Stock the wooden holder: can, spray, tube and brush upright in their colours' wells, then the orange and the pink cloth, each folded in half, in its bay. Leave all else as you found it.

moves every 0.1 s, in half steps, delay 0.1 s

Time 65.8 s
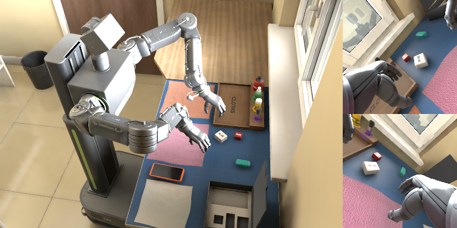C547 R520796488503600498593496463052t513507605i518571606m503572605r490572602l477574592e470717436 L538796535504600499407504537053t512494605i518428605m503429606r490428602l477427591e506727616

B457550543
B459548542
B462544539
L499498496 B467539534
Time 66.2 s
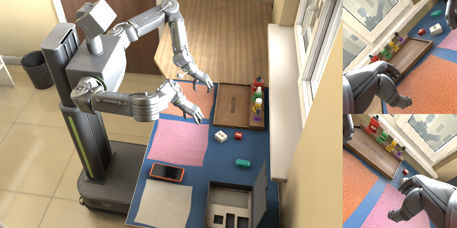C547 R513795526504600498597496474052t513507605i518571606m503572605r490572602l477574592e470717468 L526796575504600499403504526053t512494605i518428605m503429606r490428602l477427591e485727651

B474531527
B483520518
B493509508
hold
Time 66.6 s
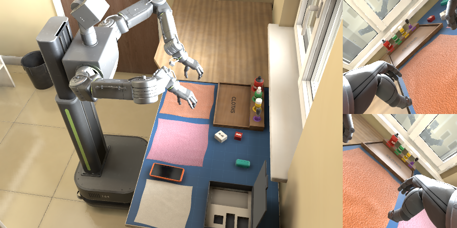C547 R508795544504600498598496480052t513507605i518571606m503572605r490572602l477574592e469717482 L518795593504600499402504520053t512494605i518428605m503429606r490428602l477427591e474727666

hold
hold
hold
hold
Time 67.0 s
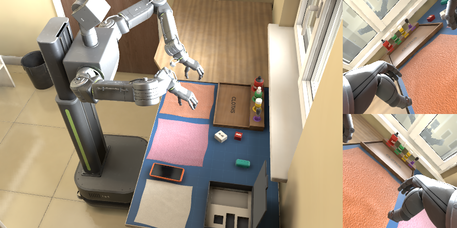C547 R509796543504600499598496480052t513507605i518571606m503572605r490572602l477574592e469717482 L519796592504600499402504520053t512494605i518428605m503429606r490428602l477427591e474727666

hold
hold
R502524499 L500524497
R500548500 L499548496
